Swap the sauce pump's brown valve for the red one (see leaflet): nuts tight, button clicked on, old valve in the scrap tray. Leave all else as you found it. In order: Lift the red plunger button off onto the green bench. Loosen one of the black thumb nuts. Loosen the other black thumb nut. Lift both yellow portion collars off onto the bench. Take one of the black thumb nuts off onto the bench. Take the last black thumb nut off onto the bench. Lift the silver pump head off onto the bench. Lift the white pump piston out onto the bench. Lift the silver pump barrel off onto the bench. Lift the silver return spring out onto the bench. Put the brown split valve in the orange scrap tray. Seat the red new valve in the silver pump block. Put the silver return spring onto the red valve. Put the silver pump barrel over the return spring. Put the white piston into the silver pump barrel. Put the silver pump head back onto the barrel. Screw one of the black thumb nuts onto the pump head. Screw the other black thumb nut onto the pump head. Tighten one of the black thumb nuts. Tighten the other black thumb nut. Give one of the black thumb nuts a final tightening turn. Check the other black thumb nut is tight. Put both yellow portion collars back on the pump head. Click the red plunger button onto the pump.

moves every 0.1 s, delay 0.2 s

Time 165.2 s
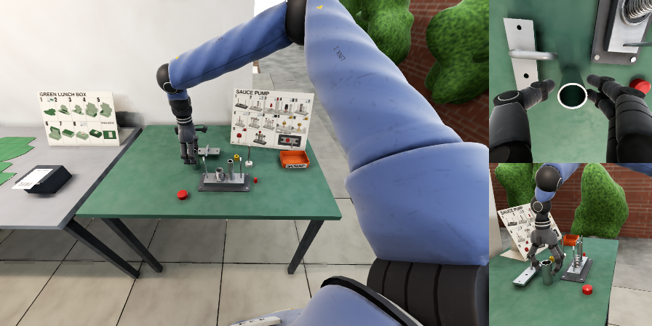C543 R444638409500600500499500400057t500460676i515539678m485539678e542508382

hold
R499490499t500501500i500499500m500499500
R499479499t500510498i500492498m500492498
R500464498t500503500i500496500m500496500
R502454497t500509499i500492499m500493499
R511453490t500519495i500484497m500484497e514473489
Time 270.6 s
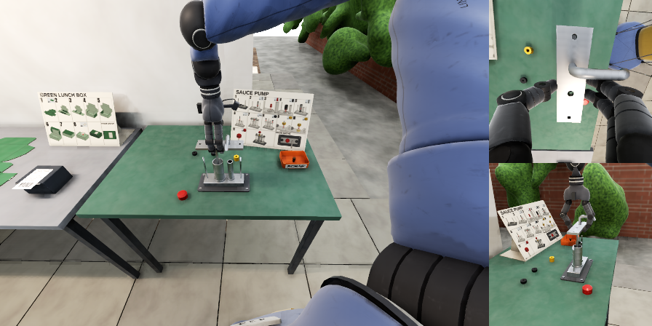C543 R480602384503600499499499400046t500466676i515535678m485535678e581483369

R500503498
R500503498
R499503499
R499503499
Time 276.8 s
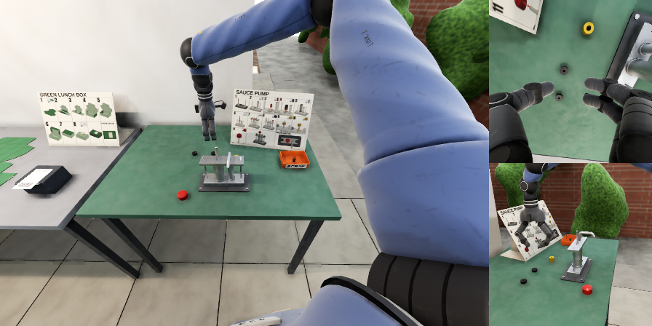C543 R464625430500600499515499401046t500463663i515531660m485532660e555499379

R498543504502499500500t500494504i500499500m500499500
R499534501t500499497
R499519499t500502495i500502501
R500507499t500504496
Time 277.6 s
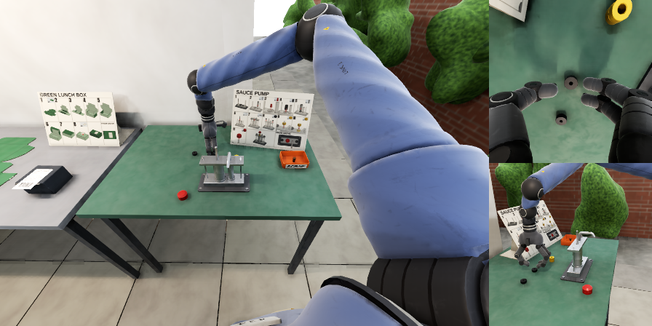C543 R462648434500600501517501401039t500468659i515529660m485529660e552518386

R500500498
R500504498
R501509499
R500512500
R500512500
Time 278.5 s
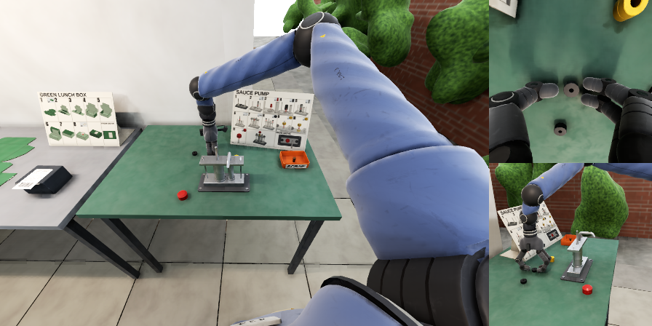C543 R463655434500600501517500401038t500469659i515529660m485529660e551522387

Rt500501500i500499500m500499500
Rt500509500i500491500m500491500
Rt500512500i500488500m500488500
R499499499499500500500t500511500i500489500m500489500
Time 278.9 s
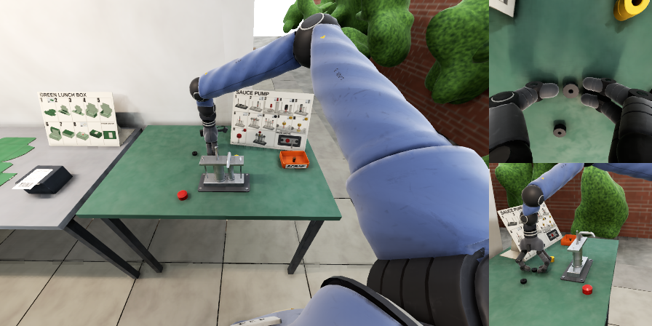C543 R463656434500600501517501401037t500470659i515528660m485529660e552523388

Rt500507500i500495500m500495500
Rt500497499i500499499m500498499
Rt500501496i500495497m500495497
Rt500507493i500491494m500491494
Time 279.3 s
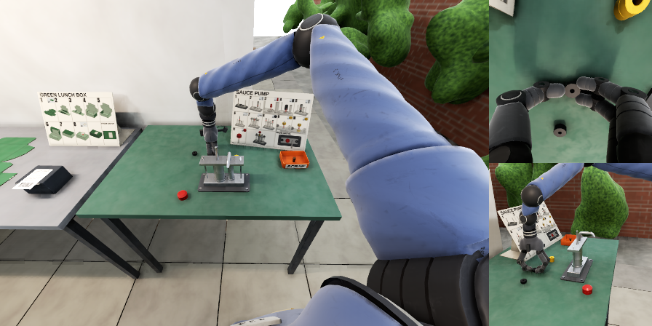C543 R463656434500600500517500401017t500480660i515519661m485519661e551523388

Rt500509494i500492496
R500492498t500511495i500490496m500490496
R500484498i500490497m500492498
R501471496t500506499i500492498m500496500e504483495
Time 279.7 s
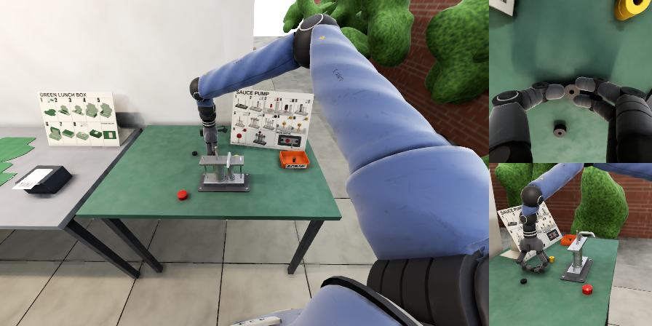C543 R463656434500600500517500401014t500480656i515517658m485515657e551523388

R504458493500498500500
R508451488500496500500m500495498
R512454482500495500500t500508496i500492496m500494497
R515456478499494499500t500509496m500493497
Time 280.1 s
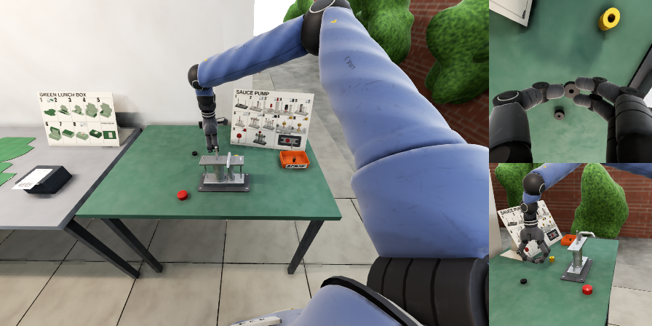C543 R464641432500600500519500402014t500479658i515516660m485516660e555515385

R518460474499492499500t500510495i500491495m500492496e521473488
R521464470499491499500
R523467467498490499500m500493496
R525471465498489499500t500509496m500493497
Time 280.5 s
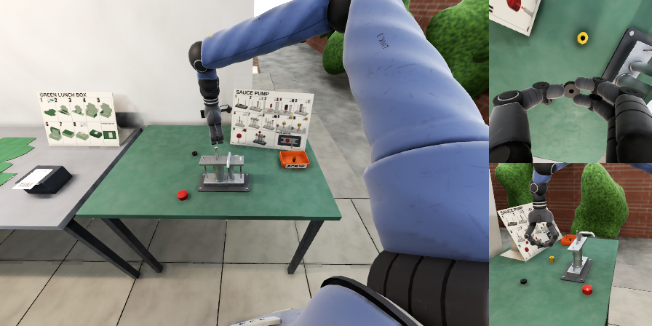C543 R472623422500600500529500404014t500479657i515516660m485515659e565502380

R526475463498489499500e529482486
R527479461498489499500
R528483460498488499500
R529490460498487499500
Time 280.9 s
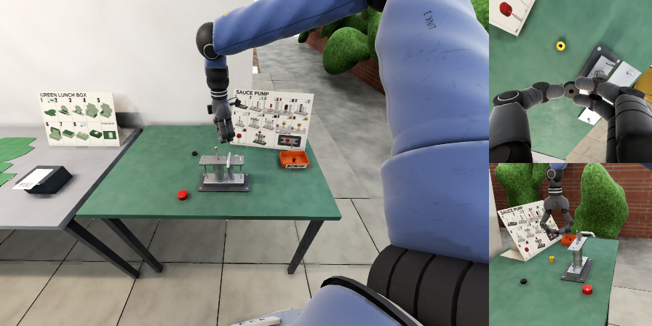C543 R483611406500600499544499410014t500479657i515516660m485515659e580492374

R529497459498488498500e528496489
R524508464498490498500e521501494
R517519474498492499500e515509501
R510521485498495499500
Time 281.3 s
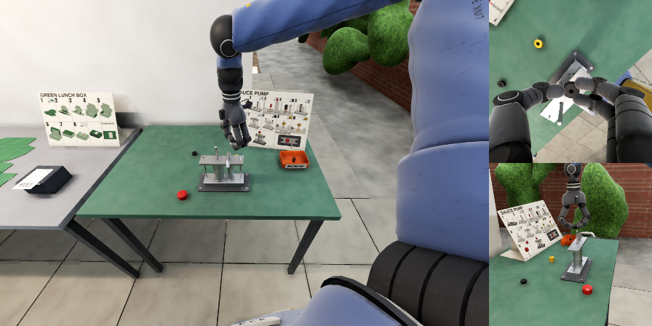C543 R496608390502600499560498420014t500479657i515516659m485515659e594488368

R503512494
R500503497
hold
hold
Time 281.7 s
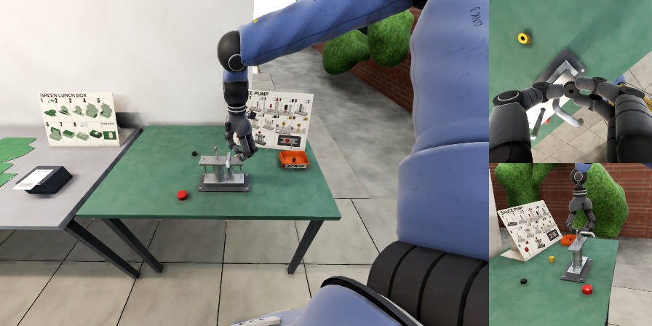C543 R500616384503600497565496424014t500479657i515516659m485515659e598491368

hold
hold
R499500499
R499501499
R499503499
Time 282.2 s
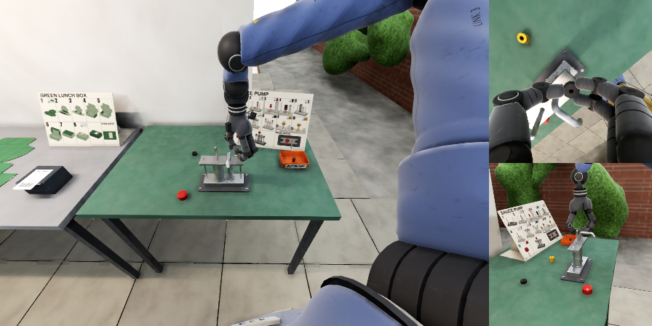C543 R500616384503600497565496424014t500479657i515516659m485515659e598491369

R499504499
R499504499
R499504499
R499504499
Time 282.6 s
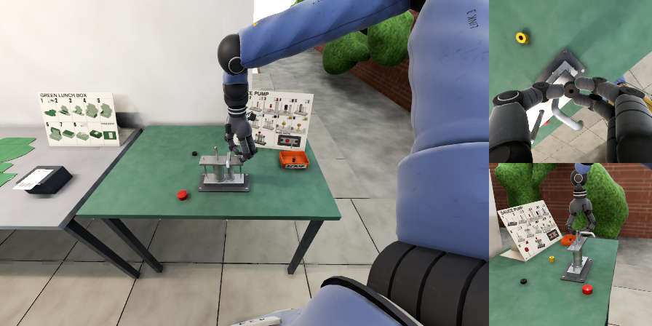C543 R500617384503600497565496424014t500479657i515516659m485515659e598492369

R499505498
hold
R499500499
hold
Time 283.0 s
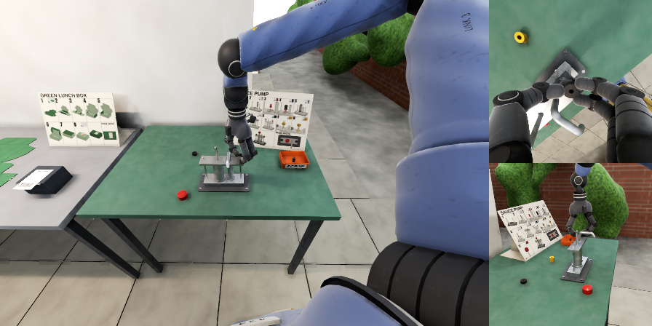C543 R500620384503600497565496424014t500479658i515516659m485515659e597493371

hold
R499499499500503500500
R499500499501515500500
R499500499501526499500
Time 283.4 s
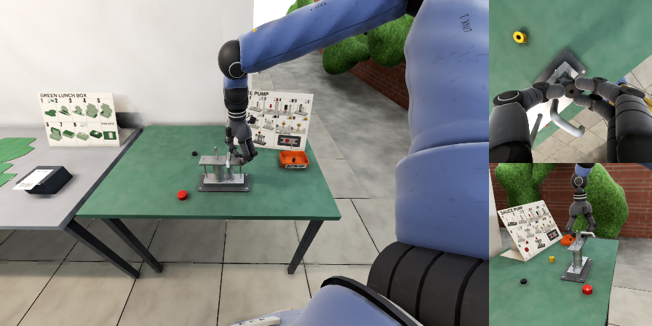C543 R500620384503600497564496423014t500480657i515516659m485516659e597494371

R499499499501531499500
R499499499501532499500
R499500499501532498500
R499500499501532498500
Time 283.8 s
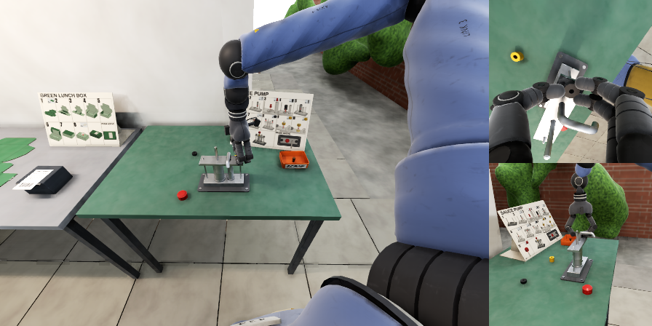C543 R500620384502600497530497405014t500480657i515516659m485515659e599496371

R499499499501527499500
R499499499500515499500i500490495m500492496
hold
hold
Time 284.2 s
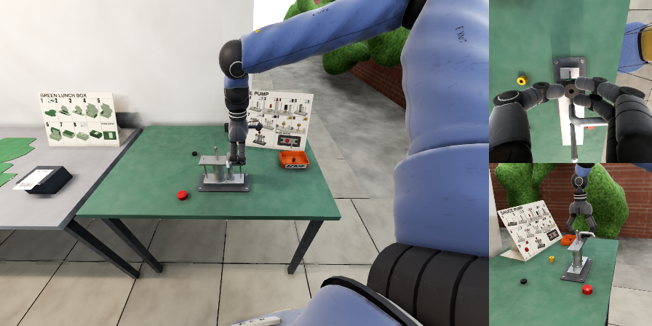C543 R500620384502600497488497401014t500480657i515516659m485515659e600499373

R499499499
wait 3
Rt500506498i500493497m500495498
Rt500502499i500498499m500498499
Rt500499500i500501500m500501500
Rt500498500i500502500m500502500
Rt500497500i500503500m500503500
Rt500496500i500505500m500505500
Rt500490501i500512500m500513501
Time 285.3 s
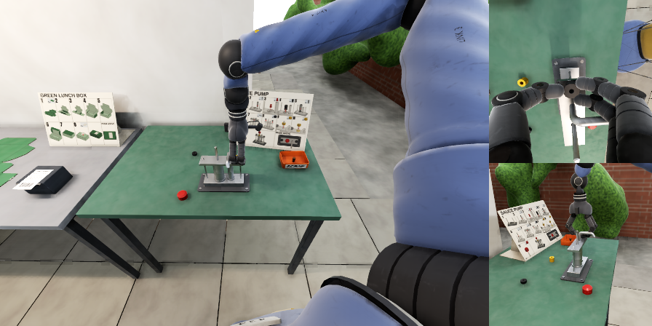C543 R500620384503600497487497401017t500478657i515518660m485517659e599500373

Rt500493501i500512500
R500498498i500507500m500507500
Ri500502500m500502500
Ri500499500
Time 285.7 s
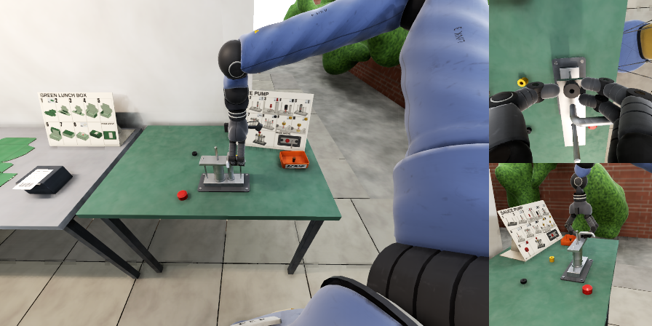C543 R500620384503600497487497401036t500470658i515528660m485527660e599500373

hold
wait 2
R499490499
R499479499
R498466499
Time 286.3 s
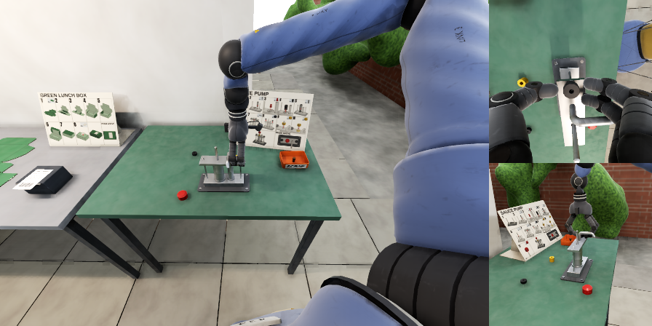C543 R500620384503600497487497401038t500469658i515530660m485529660e599500373

R495458501e501478488
R485464510500498500500e485468487
R474477519500496500500e471473494
R466492526501496500500e464489505
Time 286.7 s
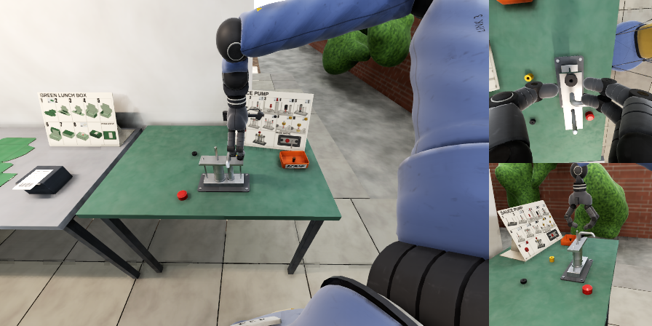C543 R499607385502600497487497401038t500469658i515529660m485529660e600492368

R462505529501495500500e461502512
R462513529501495501500e460508514
R464516528501495501500
R464518526502495501500
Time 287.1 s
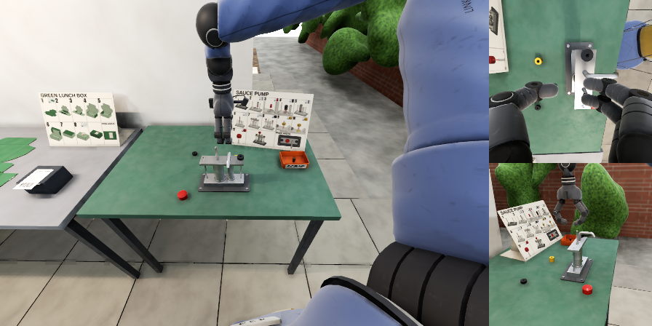C543 R485603396503600497494497400038t500469658i515529660m485529660e584485369

R464521526502495501500e464523517
R464524526502495501500
R466526526502496501500
R467527525502496501500
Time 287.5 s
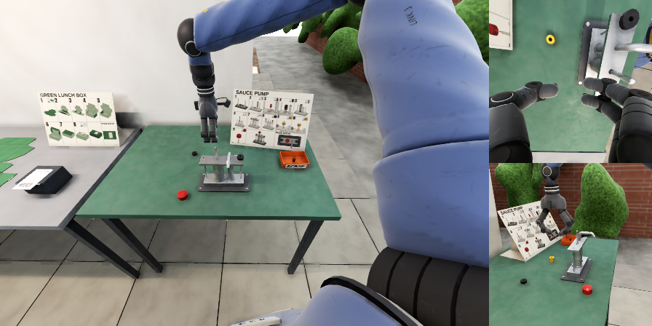C543 R469611409502600498502498400038t500469658i515529660m485529660e566491375

R467528525502496501500
R468530524502496501500
R469532523501496502500
R471534522501496502500e464527506
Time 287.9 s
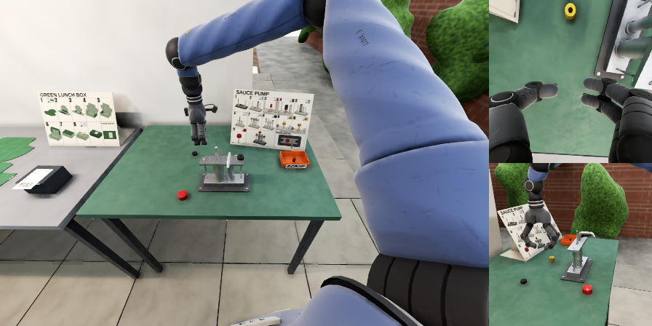C543 R454623420502600499509498400038t500469658i515529660m485529660e549501380

R473537520502496501500e464529505
R479536515502497501500e471531506
R487533510502498501500
R493522505
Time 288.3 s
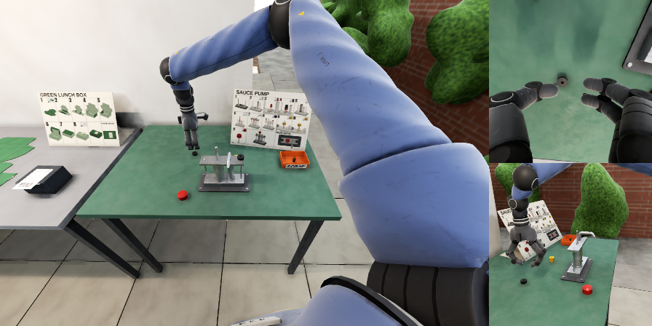C543 R441638431501600499515499401038t500469658i515529660m485529660e532512382

R498509500
R500501498
hold
hold
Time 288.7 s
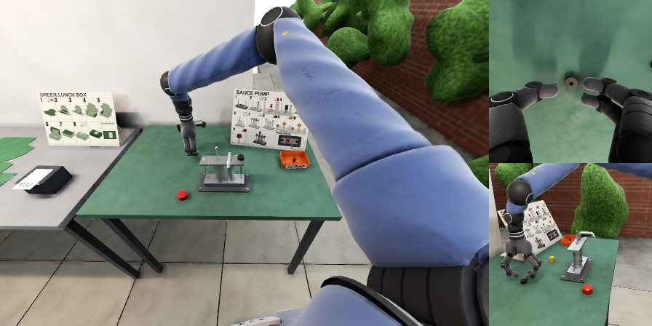C543 R437649434500600500517500401038t500469659i515529660m485529660e527519383

hold
R500504499
R500509499
R500513499
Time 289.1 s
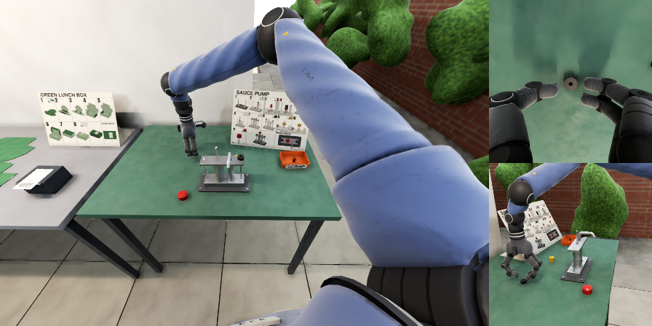C543 R437649434500600500517500401038t500469659i515529660m485529660e527520383

R500513499
R499509498
R499504498
hold
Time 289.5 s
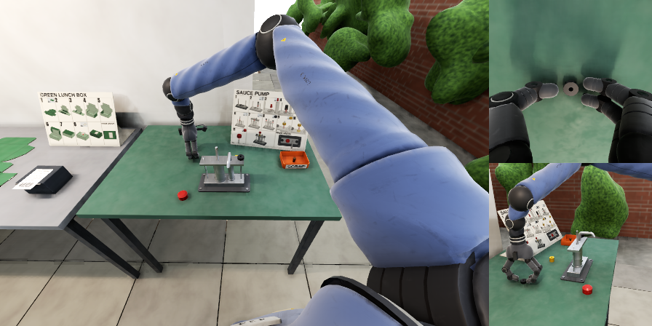C543 R438655434500600500517500401038t500469658i515529660m485529660e527523384

hold
hold
Rt500509500i500492500m500492500
Rt500512500i500488500m500488500
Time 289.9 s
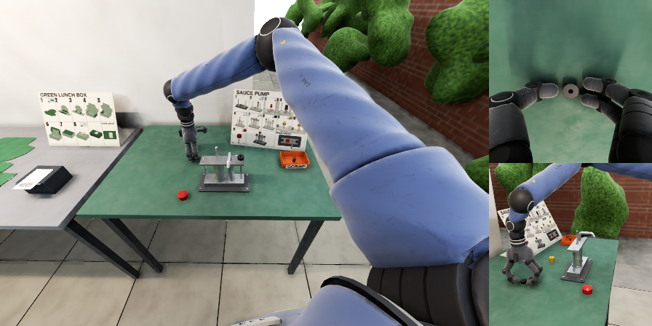C543 R437656434500600500517500401038t500469659i515529660m485529660e527524384

Rt500511500i500488500m500488500
Rt500507500i500495500m500495500
Rt500495500i500501500m500500499
Rt500499497i500497498m500497498
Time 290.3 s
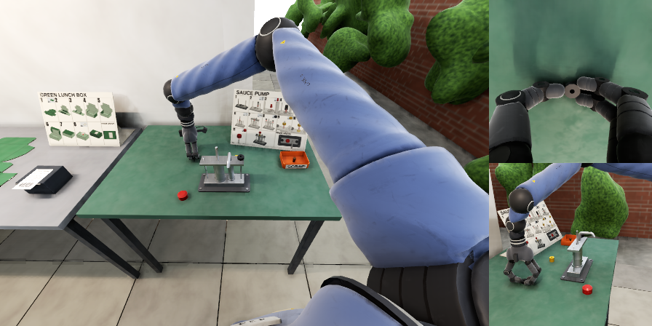C543 R437656434500600500517500401017t500480659i515519660m485519660e527524384

Rt500504495i500492496m500493496
Rt500510494i500490495m500490495
R500494499m500492496
R500487499t500511496i500491497m500490497
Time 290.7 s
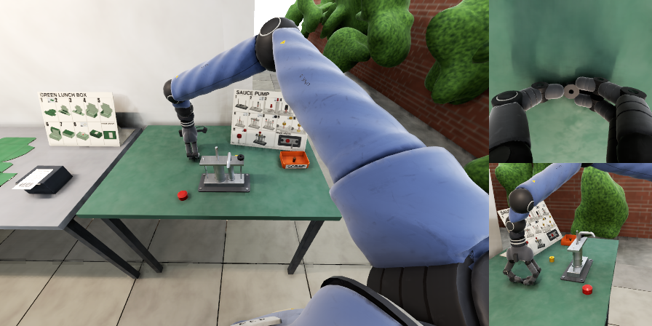C543 R437656434500600500517500401016t500478656i515516659m485517658e527524384

R502476495
R505465488i500490497
R509460481i500490496m500490496e513475495
R513461474499500499500m500490495e518473494
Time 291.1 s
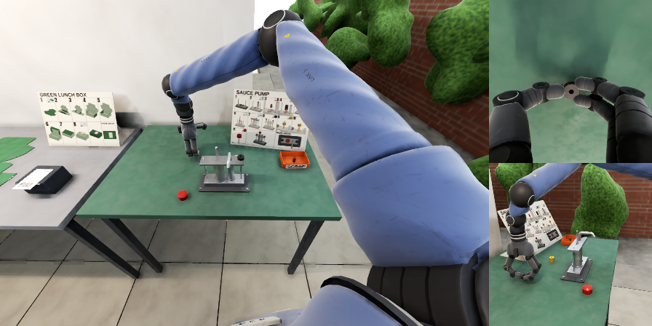C543 R438649432500600501517501401014t500480657i515516659m485516659e528521384

R515465469e521476495
R516468466498500499500e524479495
R517471464e524481495
R518473464498500499500t500509496i500491496m500491496e525482495
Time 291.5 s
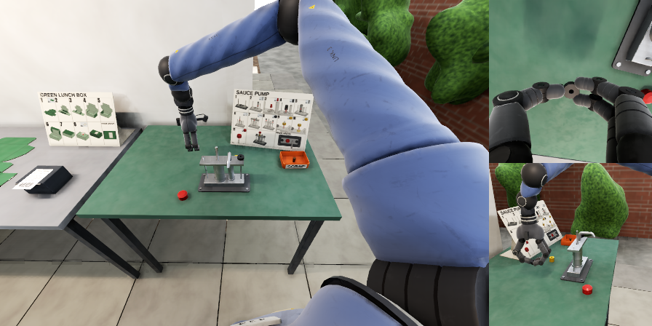C543 R444633421500600500517500401014t500479657i515516660m485515659e538508382

R518475463e524485495
R519477461498500499500e524487495
R519479460i500492496e525487494
R520481459497500499500e524489494
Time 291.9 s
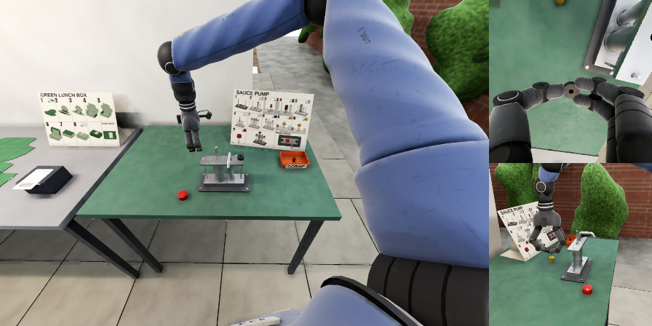C543 R452621405500600499517499401014t500479657i515516660m485515660e551498379

R518486462e521493496
R515494468e517498499
R510500477t500508497m500492496e511501500
R505503489
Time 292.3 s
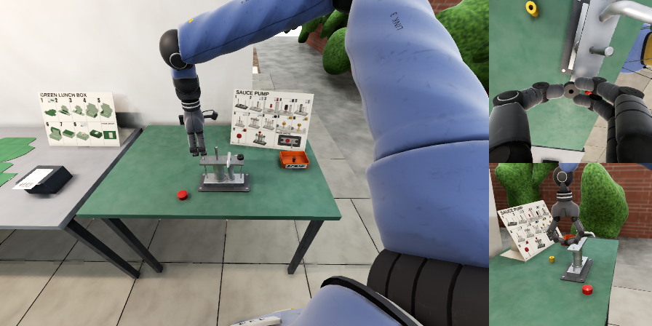C543 R461614389500600498517498401014t500479657i515516660m485515660e562493376

R501502496
hold
R499499498499500500500
hold
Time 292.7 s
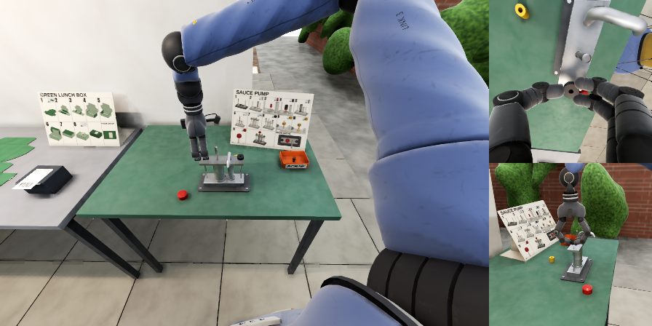C543 R463615384501600497517497402014t500479658i515515660m485515660e565492376

R500499499
hold
hold
hold
R499501498
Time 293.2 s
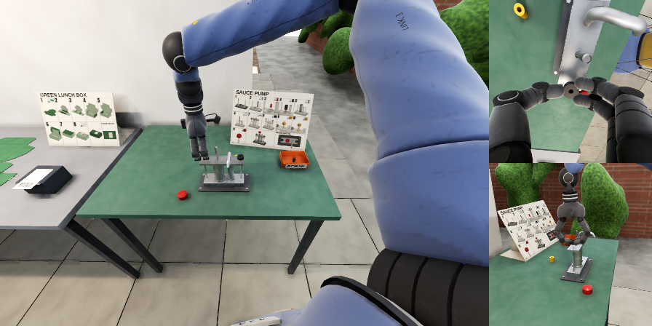C543 R463616384501600496517496402014t500479658i515515660m485515660e565493376

R499504498
R500505498
R500504498
R499504498
R499504499
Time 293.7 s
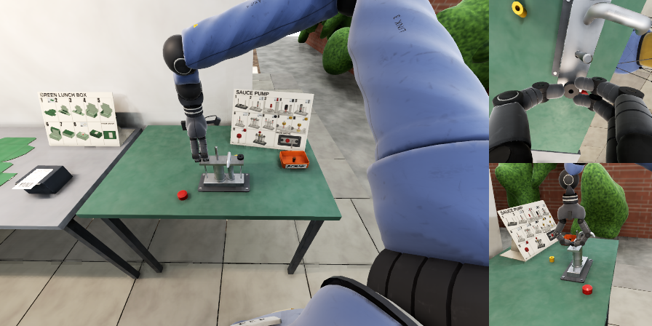C543 R463617384501600496517496402014t500479658i515515660m485515660e565494377

R499504499
hold
R499500498
hold
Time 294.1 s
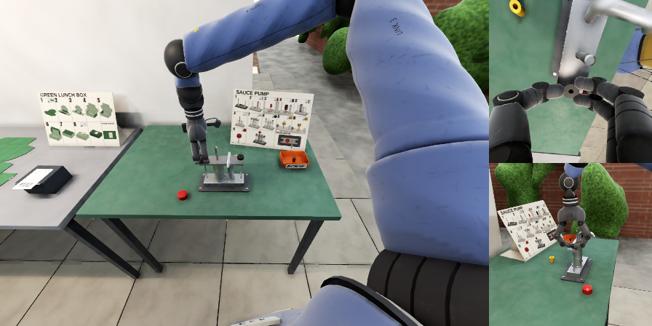C543 R463620384501600496517496402014t500479658i515516660m485515660e564495378

hold
R499500498500505500500
R499500498500518499500
R500500498500528498500
R500500499501532498500
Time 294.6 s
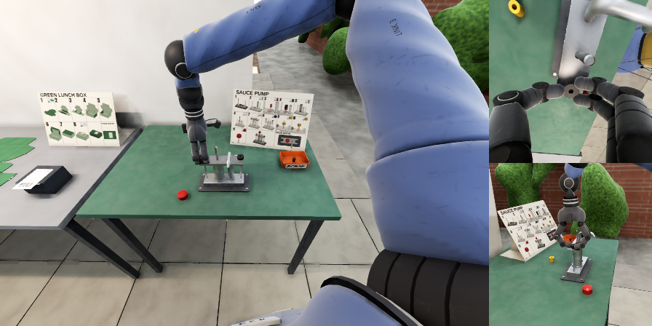C543 R463620384500600496514496401014t500479658i515515660m485515660e565496378

R499500498501531498500
R499500498500532498500
R499500498500532499500
R499500498500525499500
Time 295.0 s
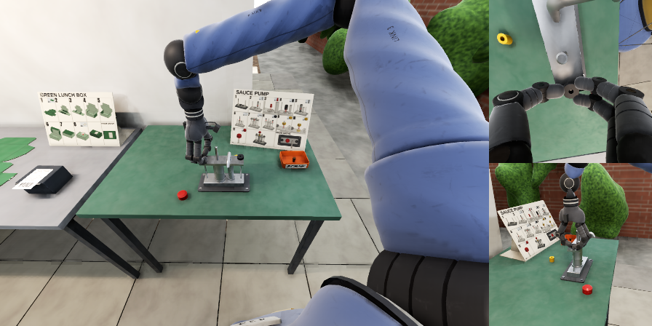C543 R463620384501600496469497405014t500479658i515515660m485515659e565500380

R500500498500512499500
hold
hold
R500499499
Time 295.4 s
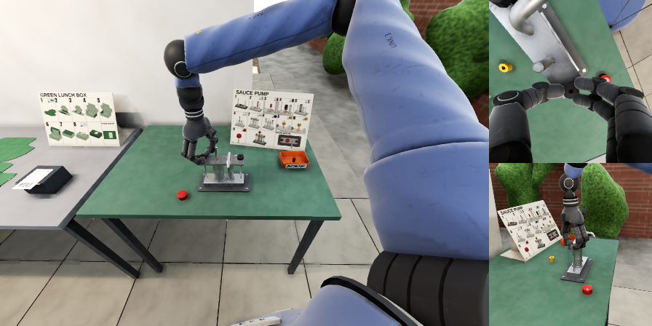C543 R463620384501600496438497421014t500479658i515515659m485515659e566503381

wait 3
Ri500493497
Rt500503499i500497499m500497499
Rt500499500i500501500m500501500
Rt500498500i500502500m500502500
Rt500497500i500503500m500503500
Rt500496500i500504500m500504500
R499499498t500490501i500513500m500512500
Rt500493501i500512500m500514500
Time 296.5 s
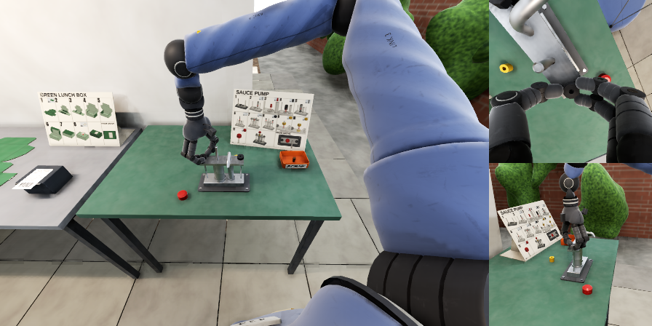C543 R463620384501600496438497421019t500477658i515518660m485518659e566503381

Rt500496500i500508500m500508500
hold
hold
hold
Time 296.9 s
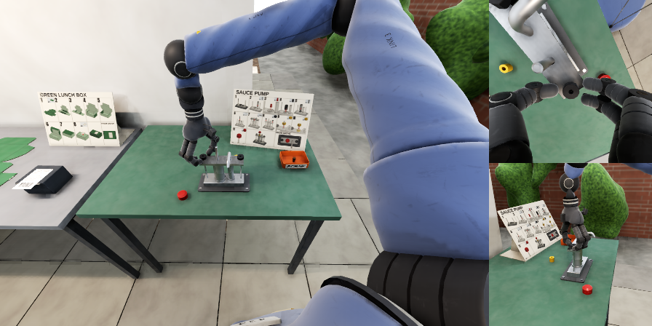C543 R463620384501600496438497421039t500469659i515529660m485530660e566503381

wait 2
R499497499t500495502i500506502m500506503e499496498
R499494499t500492509i500515515m500514516e498489495
R499489498t500479518i500517516m500517516e498482492
R499485498t500477515i500523512m500523512e499484493
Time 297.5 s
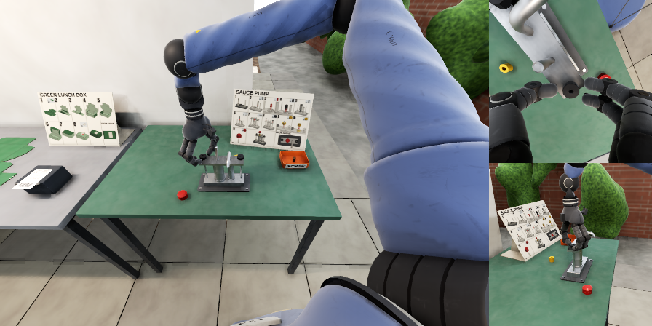C543 R463619384501600496438497421045t500466660i515533662m485533662e566502380

R498483494502499499500t500474508i500525505m500525505
R496483491504497498500t500475502i500528502m500528502
R493487487506496497500t500471499i500526500m500528500
R491491484507495496500t500475499i500519501m500521500
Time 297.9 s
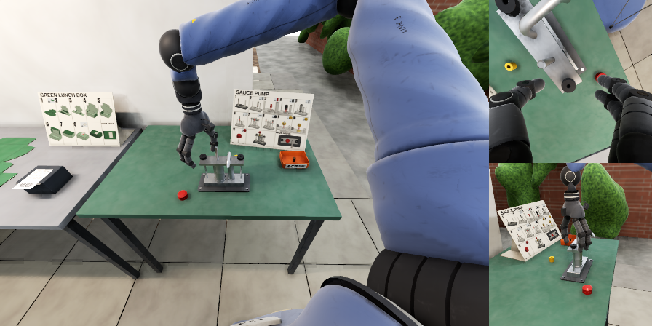C543 R462613383502600498439499420104t500437678i515563678m485563678e565495377

R491494483507495496500i500513499m500514499e476478488
R492496483507495497500t500493500i500507500e473472482
R493498483507495496500t500499500e474478485
R492500484506495496500e475489491
